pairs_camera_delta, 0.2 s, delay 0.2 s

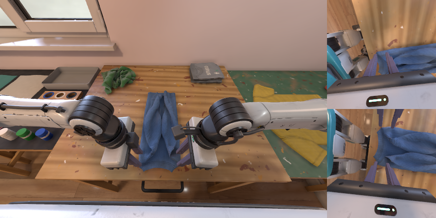R 62 174 424, -26 61 75, 1 -77 64, 31. L -91 175 424, 17 63 76, 0 -77 64, 31. Base. Camera 1307, 0 -63 -77

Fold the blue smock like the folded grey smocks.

R: position x=-5 y=+10 z=+10 rotation rx=+0.1 ry=-0.1 rz=+0.1 | L: position x=+5 y=+9 z=+9 rotation rx=+0.5 ry=+0.0 rz=+0.0 | base forward=+0 left=+0 turn_left=+0.0
